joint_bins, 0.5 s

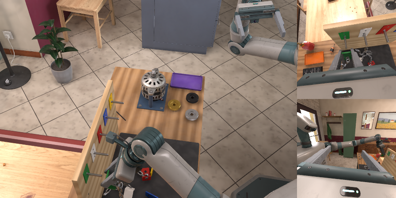R joints 59 35 0 126 -51 74 3, 383 -130 538, -16 98 -7, 98 15 -13, 128. L joints 85 42 -59 73 -117 88 26, 833 397 292, 51 1 -86, 2 -100 0, 35. Torso joints 728. Base. Camera 608 865 1203, 13 -67 -73, -98 -19 0

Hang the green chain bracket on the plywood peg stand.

128 128 128 128 128 128 128 255 130 123 127 117 127 125 123 49 128 128 128 128
